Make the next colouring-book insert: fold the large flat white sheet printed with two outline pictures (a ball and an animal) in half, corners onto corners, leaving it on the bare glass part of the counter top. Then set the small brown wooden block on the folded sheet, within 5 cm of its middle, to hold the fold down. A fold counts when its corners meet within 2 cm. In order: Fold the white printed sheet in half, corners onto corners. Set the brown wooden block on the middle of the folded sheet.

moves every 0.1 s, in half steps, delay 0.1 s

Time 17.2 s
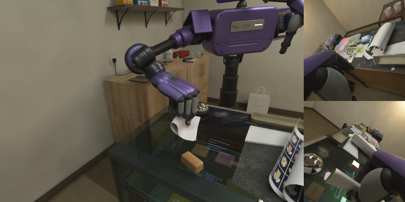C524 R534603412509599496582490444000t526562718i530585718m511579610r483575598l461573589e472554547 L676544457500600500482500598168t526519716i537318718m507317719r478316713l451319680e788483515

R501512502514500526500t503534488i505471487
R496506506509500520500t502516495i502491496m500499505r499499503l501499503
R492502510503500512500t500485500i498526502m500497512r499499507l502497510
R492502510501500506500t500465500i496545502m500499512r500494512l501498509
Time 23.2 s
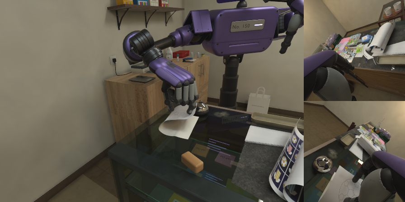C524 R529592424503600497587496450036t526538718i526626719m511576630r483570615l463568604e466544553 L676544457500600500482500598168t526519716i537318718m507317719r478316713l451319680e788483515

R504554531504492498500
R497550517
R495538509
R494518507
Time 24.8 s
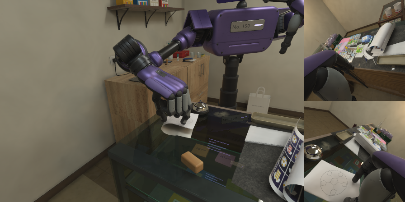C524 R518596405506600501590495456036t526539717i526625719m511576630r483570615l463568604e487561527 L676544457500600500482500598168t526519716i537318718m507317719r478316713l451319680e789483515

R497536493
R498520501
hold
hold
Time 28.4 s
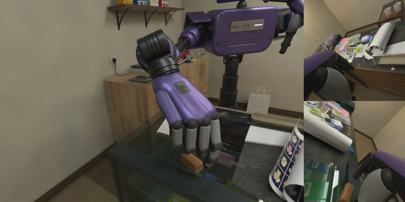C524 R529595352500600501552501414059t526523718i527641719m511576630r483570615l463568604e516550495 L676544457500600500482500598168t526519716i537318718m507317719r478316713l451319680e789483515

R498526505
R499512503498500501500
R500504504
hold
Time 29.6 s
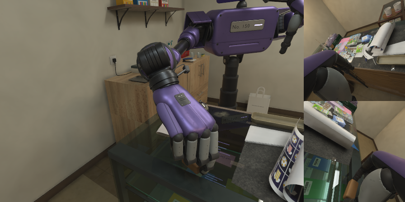C524 R529602352500600500553500415041t526535718i526627720m511576630r483570615l463568604e516553496 L676544457500600500482500598168t526519716i537318718m507317719r478316713l451319680e788483515

Rt501513498i501488498r500500495l501501495
Rm500500494r500500495l502501496
Rt500516498i501484498m500500494r500501495l501501496
Rm500500494r500501495l501501496
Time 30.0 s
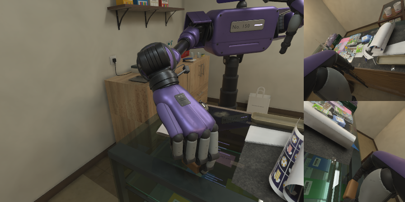C524 R529602352500600500553500415040t527535718i527626720m511576624r483570610l463569599e516553496 L676544457500600500482500598168t526519716i537318718m507317719r478316713l451319680e788483515

Rm500500495r500501495l500501496
Rt501516498i502485497m500500495r500501495l500501496
Rm500500495r499501495l500501496
R501484506500496500500m500501495r499501496l500501496
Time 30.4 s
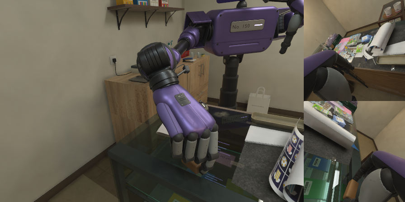C524 R529602352500600500553500415039t526535718i526626720m511576616r483571604l463571594e516553496 L676544457500600500482500598168t526519716i537318718m507317719r478316713l451319680e788483515

R501462511500490500500m500501496r499502497l500501497
R500438524500484500500m500502497r500502498l500502498e519450474
R500426544500482500500
R499428564499482498500m500502499r500503498
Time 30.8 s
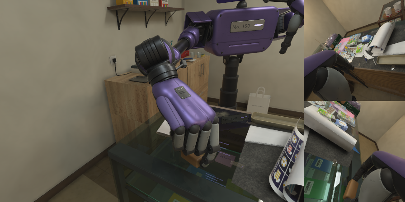C524 R529596355500600500559500419040t526535718i526626720m511577611r482573599l462573590e515550496 L676544457500600500482500598168t526519716i537318718m507317719r478316713l451319680e788483515

R499442584501482497500
R498458596505482496500
R496472601506482495500
R495488604508480494500
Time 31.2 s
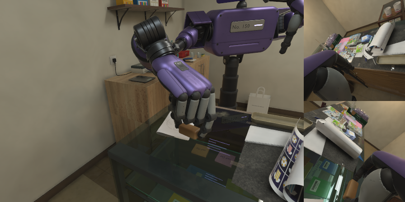C524 R530582371498600496569499428041t526535718i526626720m511579610r483575598l462574589e502554507 L676544457500600500482500598168t526519716i537318718m507317719r478316713l451319680e788483514

R494502606511480495500
R496518605513480494500
R497532603511482495500e478514532
R496548592511482495500
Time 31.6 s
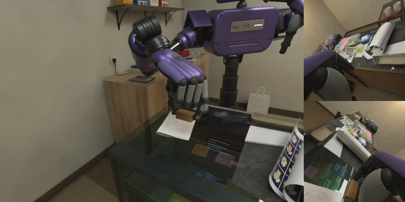C524 R530581394498600495579498438041t526535718i526626720m511579610r483575598l462574589e489559522 L676544457500600500482500598168t526519716i537318718m507317719r478316713l451319680e788483514

R494560578511482495500
R496568557512480497500
R496566535512480497500
R498552519510486498500
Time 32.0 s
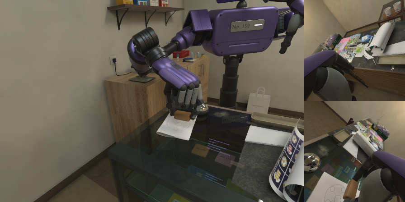C524 R530593411499600496587499450041t526535718i526625720m511579610r483575598l462574589e481563537 L676544457500600500482500598168t526519716i537318718m507317719r478316713l451319680e789483514

R500536509
R498520505
hold
R499500503
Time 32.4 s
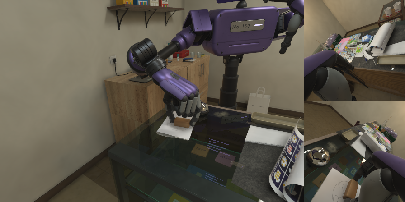C524 R530602413501600499590499456041t526535718i526625720m511579610r483575598l462574589e482566537 L676544457500600500482500598168t526519716i537318718m507317719r478316713l451319680e788483515

hold
hold
hold
Rt501508499i501492499
Rt501500500i500499500l500500501
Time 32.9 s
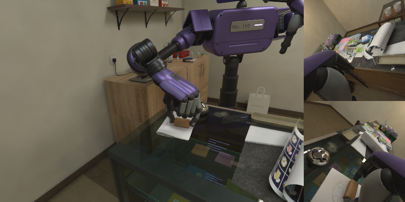C524 R530602413500600500590500455041t526535718i526625720m511579610r483575598l462574589e482566536 L676544457500600500482500598168t526519716i537318718m507317719r478316713l451319680e788483515

Rt500499500i500502500l500500501
Rt500497500i500503500l501500500
Rt499497500i500504500l501500500
Rt500493500i500507500m500499505r500499503l501499502
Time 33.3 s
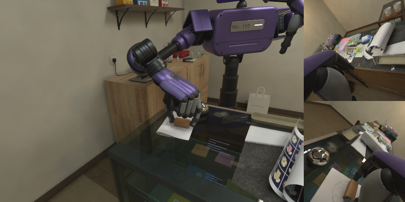C524 R530602413500600500590500455045t526533718i526628720m511579610r483575598l461574590e482566536 L676544457500600500482500598168t526519716i537318718m507317719r478316713l451319680e788483515

Ri500507500m500499510r500500506l502495505
Rm500499510r500498506l501498505
Rt500500499m500500510r500496511l501497509
Rm500499509r500497509
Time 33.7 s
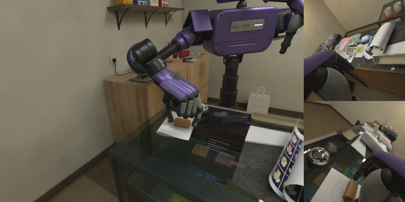C524 R530602413500600500590500455054t526527718i526636720m511578619r483574603l462570594e482566536 L676544457500600500482500598168t526519716i537318718m507317719r478316713l451319680e788483515

Rt500501500m500498508r499501506l500500505
Rr500500504l501500503
R499488503t500493500i500508499l501500503
R497468503t500484500i500516499m500500501r500499502
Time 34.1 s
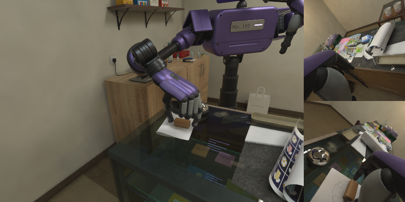C524 R530602413500600500590500455052t526527718i526636720m511576629r482572612l462569601e482566536 L676544457500600500482500598168t526519716i537318718m507317719r478316713l451319680e788483515

R496444506t500482500i500517500r500499502
R493428508i500511500
R486418509l500499501
R480414514
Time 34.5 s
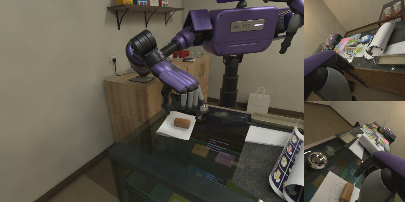C524 R529591414500600500590500455079t526510718i526654720m511576630r483570616l463569604e482562534 L676544457500600500482500598168t526519716i537318718m507317719r478316713l451319680e788483515

R474418516
R467426520l501500500
R463440519
R465454519
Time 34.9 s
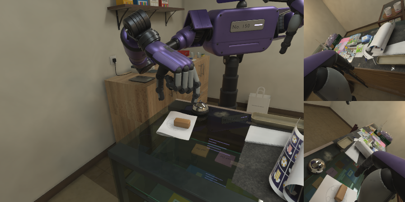C524 R524573416500600499590500456081t526508718i526655719m511576630r483570616l462568604e480555532 L676544457500600500482500598168t526519716i537318718m507317719r478316713l451319680e788483515

R476472515
R489490510
hold
hold
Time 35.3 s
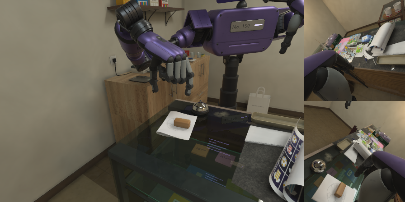C524 R519566419501600499590499455081t526508718i526655719m511576630r483570616l463568604e478551533 L676544457500600500482500598168t526519716i537318718m507317719r478316713l451319680e788483515

hold
hold
hold
hold
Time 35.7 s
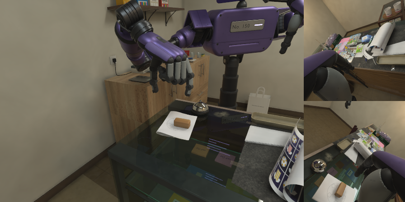C524 R519567419500600500590500456081t526508718i526655719m511576630r483570616l463568604e479551533 L676544457500600500482500598168t526519716i537318718m507317719r478316713l451319680e788483515

hold
hold
hold
hold
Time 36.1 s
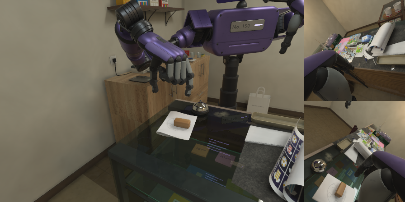C524 R519567419500600500590500455081t526508718i526655719m511576630r483570616l463568604e479551533 L676544457500600500482500598168t526519716i537318718m507317719r478316713l451319680e788483515

hold
hold
hold
hold
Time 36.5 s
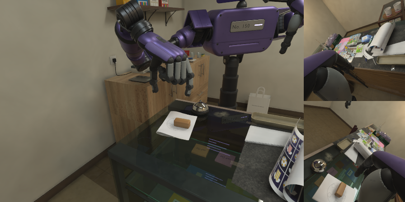C524 R519567419500600500590500455081t526508718i526655719m511576630r483570616l463568604e479551533 L676544457500600500482500598168t526519716i537318718m507317719r478316713l451319680e788483515

done
